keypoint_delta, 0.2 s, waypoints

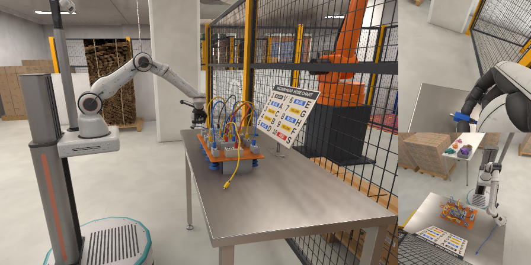R -48 454 1675, -21 97 9, 20 -5 98, 1, tips 24 49 155, 27 79 156, 10 64 88, -14 60 79, -31 60 71. Base. Camera 1368, 0 28 96, 100 1 0

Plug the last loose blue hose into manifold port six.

R469453492532504515529502507t503515493i501488494m500501500r500501500l501499500 B500500500
